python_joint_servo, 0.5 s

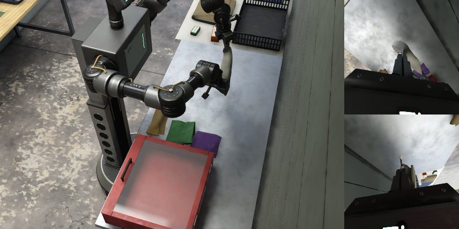R joints 98 13 -95 94 -53 10 89, 535 57 262, 3 54 -84, -100 5 0, 2. L joints 139 20 -127 109 -66 27 30, 521 224 382, 16 14 -98, 65 -76 0, 2. Torso joints 839. Base. Camera 798 -1168 1545, -25 59 -77, 93 36 -3
right.servo_j([1.712, 0.231, -1.665, 1.635, -0.927, 0.174, 1.546])
right.gripper.move(0.002)
left.servo_j([2.418, 0.354, -2.224, 1.902, -1.160, 0.466, 0.528])
left.gripper.move(0.002)
torso.move(0.839)
base.move(0.000, 0.000, 0.000)

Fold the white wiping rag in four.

right.servo_j([1.866, 0.115, -1.736, 1.534, -1.129, 0.329, 1.508])
right.gripper.move(0.001)
left.servo_j([2.355, 0.427, -2.204, 1.949, -1.118, 0.385, 0.244])
left.gripper.move(0.000)
